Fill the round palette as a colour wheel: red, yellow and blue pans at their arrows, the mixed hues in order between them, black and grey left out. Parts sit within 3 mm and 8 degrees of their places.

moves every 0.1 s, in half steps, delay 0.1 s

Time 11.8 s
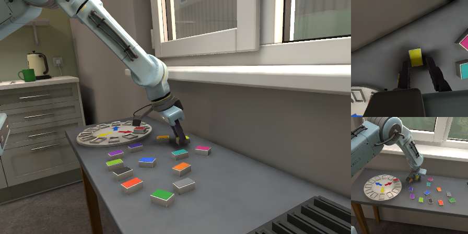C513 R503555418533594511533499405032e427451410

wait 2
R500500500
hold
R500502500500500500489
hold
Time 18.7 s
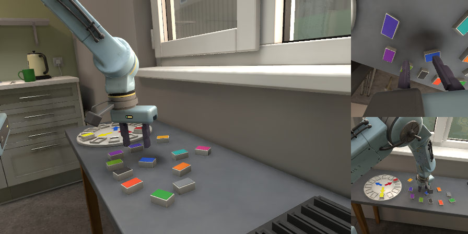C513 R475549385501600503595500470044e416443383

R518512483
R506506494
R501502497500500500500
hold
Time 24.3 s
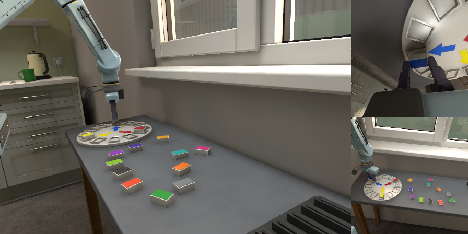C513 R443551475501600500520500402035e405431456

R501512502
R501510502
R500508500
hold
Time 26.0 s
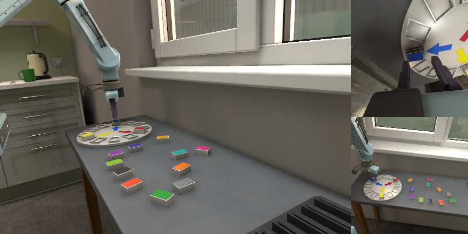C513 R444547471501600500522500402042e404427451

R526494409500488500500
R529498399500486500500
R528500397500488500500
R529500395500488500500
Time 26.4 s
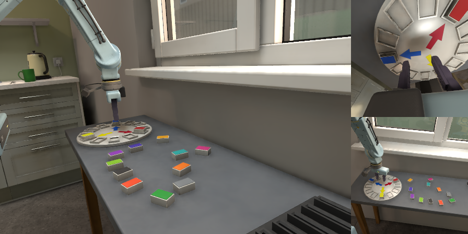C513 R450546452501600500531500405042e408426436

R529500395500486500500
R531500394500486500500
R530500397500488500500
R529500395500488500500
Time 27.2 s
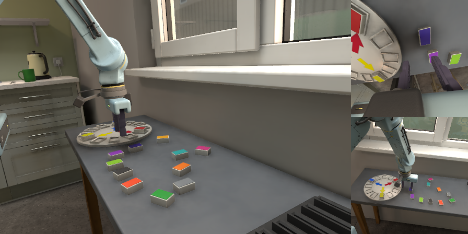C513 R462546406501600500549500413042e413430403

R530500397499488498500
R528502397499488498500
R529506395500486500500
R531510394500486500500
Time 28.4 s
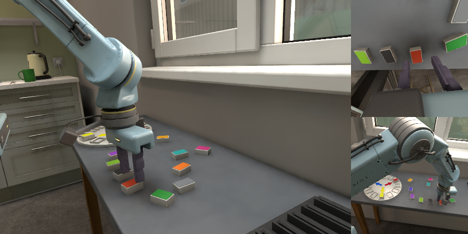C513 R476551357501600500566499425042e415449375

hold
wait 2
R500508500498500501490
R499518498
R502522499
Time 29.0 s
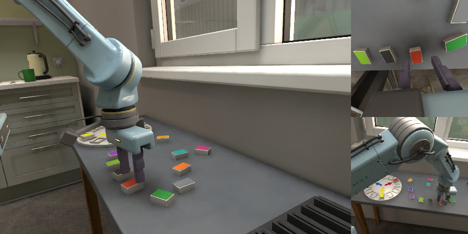C513 R476552357501600499566499425039e416450375

R501520497
R501516497
R501510497
hold
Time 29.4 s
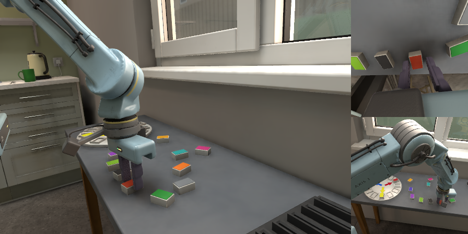C513 R476556357500600499566499425032e417452374

hold
hold
R500500500500498500489
hold
hold
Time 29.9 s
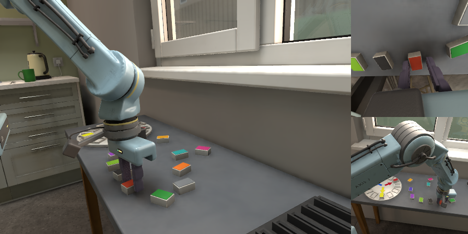C513 R476556356501600499566499425030e417452374

hold
R500490500500500500496
R500472500
R499458504500502500500
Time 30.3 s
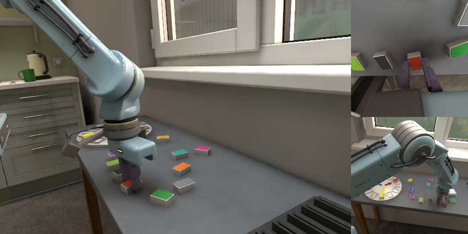C513 R476555356501600499566499425023e416451375

R499456509500506500500
R497462522500514500500
R495472540500524500500
R493486553500532500500
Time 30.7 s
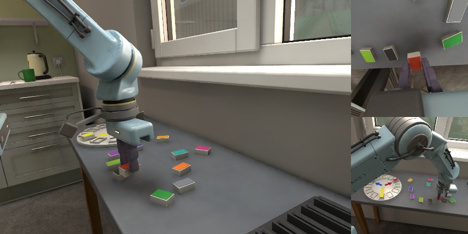C513 R476546360501600499560499420023e414444379

R493496560500536500500
R491498560498538501500
R492500562499538503500e504482543
R492500564501538502500
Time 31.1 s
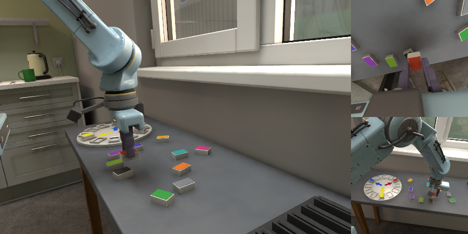C513 R474545373501600498537498407023e415439389

R492502562500536500500
R490500565500538500500
R490498565500538500500
R492500562500538500500
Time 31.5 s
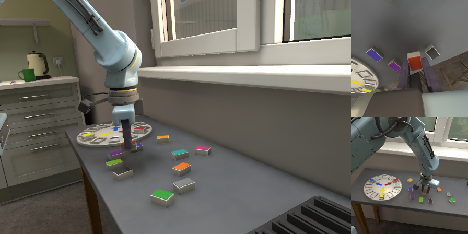C513 R472545387500600499509499400023e416436399

R492500562500538500500
R492500562501538502500
R492500562501538502500
R492500562498536501500
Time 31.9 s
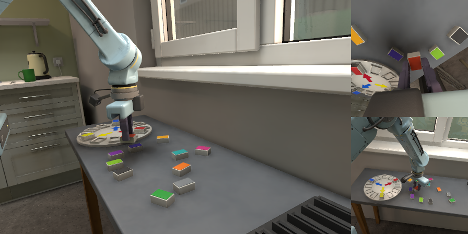C513 R471545400500600499480499402023e417434411

R492500562498536501500
R490500565500538500500
R492502562500538500500
R492504562500538500500
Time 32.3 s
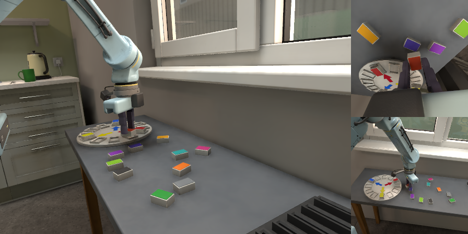C513 R469545414499600499454499411023e416433423

R492508564500538500500
R492508556500534500500
R493508549500528500500
R496508533500520500500
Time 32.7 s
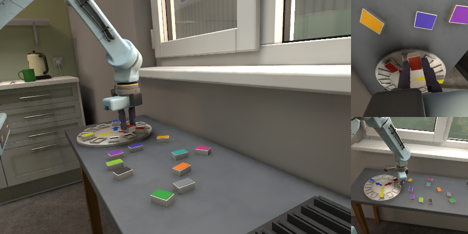C513 R467547427499600499432499427023e415434433

R498506520500512500500
R498504507
R499502503
hold
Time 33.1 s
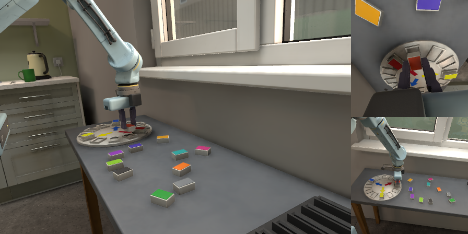C513 R467548431499600499426499432023e415434436

hold
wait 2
R500508500500502500500
R500516500501502497500
R500520500
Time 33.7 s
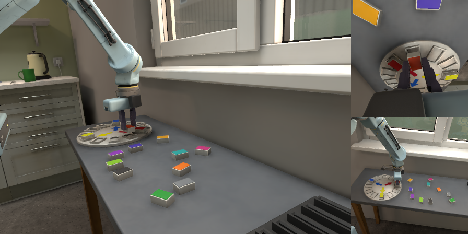C513 R467550431500600500426500433023e416435436

R500518500
R500514500
R500510500
R500506500
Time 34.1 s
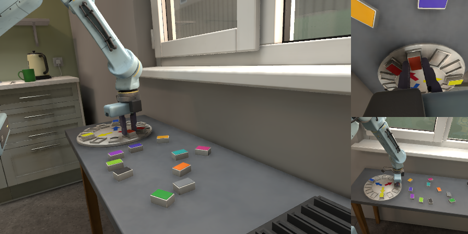C513 R467553431501600500426500433023e417437435

R500504500
hold
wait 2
R500500500500500500521
hold
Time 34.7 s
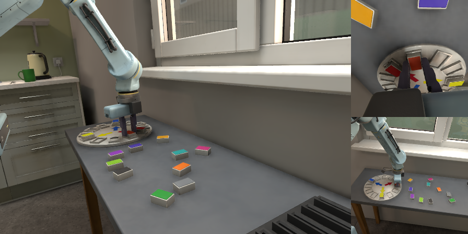C513 R467553431501600500426500433023e418437435

hold
hold
hold
hold
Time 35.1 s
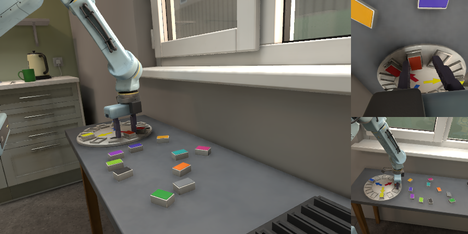C513 R467553431501600500426500433044e418437435

R503494501
R503482503
R506472498
R510470486
R524476466497500499500
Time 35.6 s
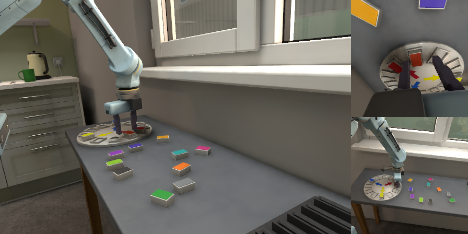C513 R468549430501600500426500433044e416435435

R541482441497498497500
R552492423497498497500
R561496412497498497500
R562500411496496495500
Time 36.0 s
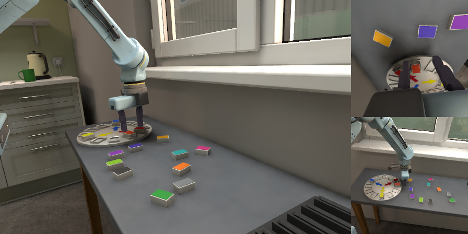C513 R477546417502600498426500432044e420438427

R563500406494496496500
R564502408494498496500
R564506408496498495500
R564510408496496495500
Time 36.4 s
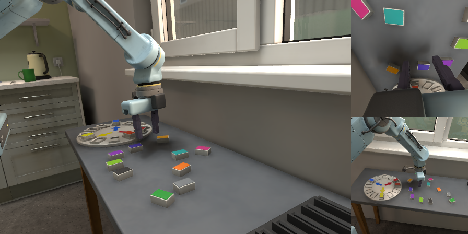C513 R491546397505600494428500430044e426448416

R562514409496496495500
R558516417496498495500
R547518429497498497500
R536514450497498497500
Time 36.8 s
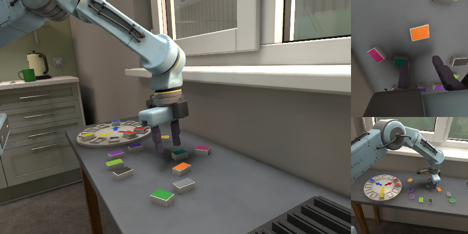C513 R503549378508599492430500429044e431462405

R522512471
R509506489
hold
R500500500
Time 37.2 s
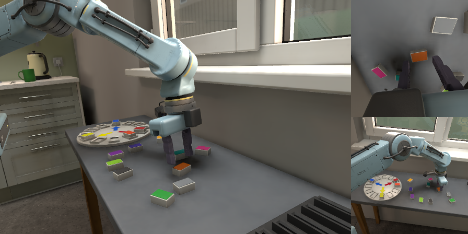C513 R507551373509599490430499428044e432467402

hold
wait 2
R500508500
R500518500
R500522500
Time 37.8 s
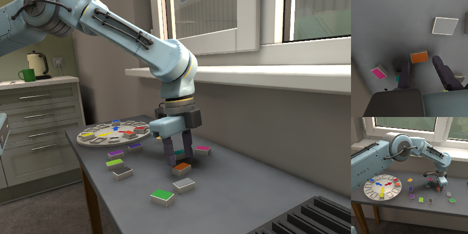C513 R507553373509599490430500428044e432468402

R499520498
R499514496
R497508497
hold
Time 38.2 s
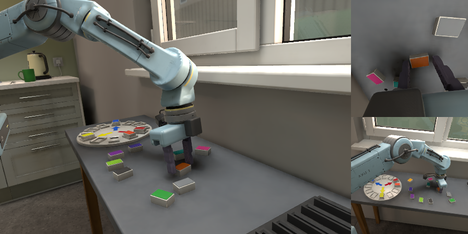C513 R507556372509599490430500428044e433470402

hold
hold
R500500500500500500489
hold
hold
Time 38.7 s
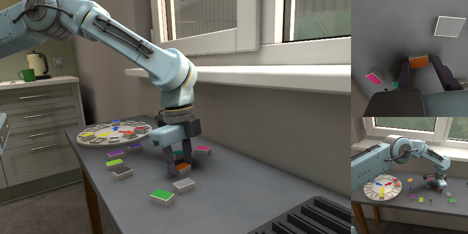C513 R506556372509599490430500428035e433469402

hold
R500490500500500500496
R500472500
R497458503500498500500
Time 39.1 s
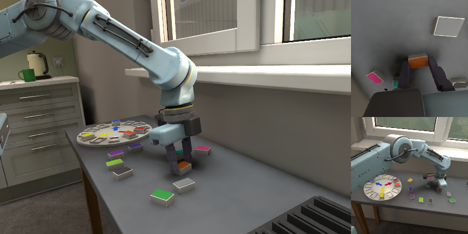C513 R507553372510599490430500428035e432468402

R489456512500494500500
R474462528500486500500
R455474547500476500500
R439486563500468500500
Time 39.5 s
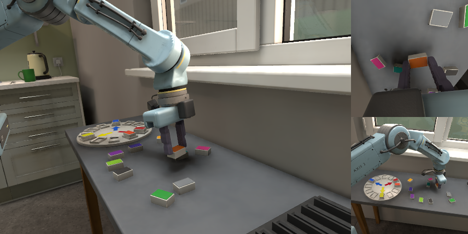C513 R501546378511599491438500421035e428455405

R429494571501464502500
R426498574501462502500
R428500573500462500500
R429500575502462499500
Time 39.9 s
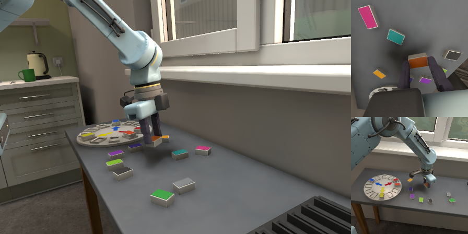C513 R486545393513599495462500407035e421440410

R429500575503464501500
R426502574501464502500
R428502573500462500500
R426504574500462500500
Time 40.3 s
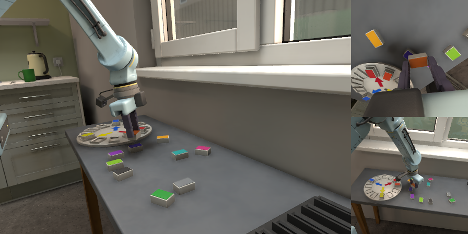C513 R470545410513599499489500401035e414430415

R426506574501462502500
R434510567501466502500
R444510557500470500500
R459508541500478500500
